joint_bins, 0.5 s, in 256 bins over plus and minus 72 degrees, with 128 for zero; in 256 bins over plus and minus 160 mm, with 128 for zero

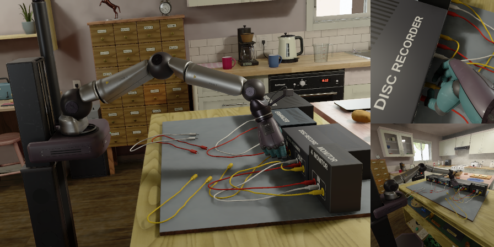R joints 5 70 -40 42 32 54 78, 774 -239 46, 41 35 -84, -7 -91 -41, 8, tips 17 31 107, 18 63 108, 7 44 73, -10 40 64, -21 39 58. Torso joints 707. Base. Camera 419 -1499 547, 3 96 -28, 100 -5 -8

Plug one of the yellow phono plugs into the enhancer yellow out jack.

123 108 132 165 130 107 93 28 128 127 128 128 130 128 128 128 128 128 128 128 128 128 128 128 128 128 128
